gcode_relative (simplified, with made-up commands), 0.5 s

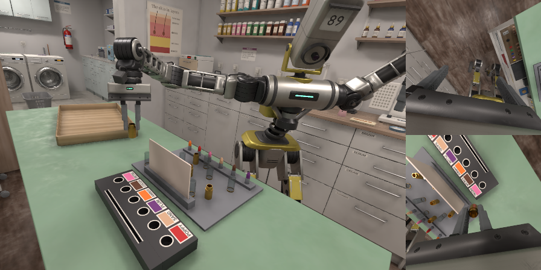R 307 -610 182, 17 5 -98, 23 -97 -1, 21. L 337 222 305, 0 0 -100, 0 -100 0, 110. Base. Camera 884 -457 398, -92 9 -37, 6 99 9

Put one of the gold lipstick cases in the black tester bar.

T1 G91 G1 X42.8 Y-25.2 Z-69.4 A0.2 B0.0 C1.9 S0.0
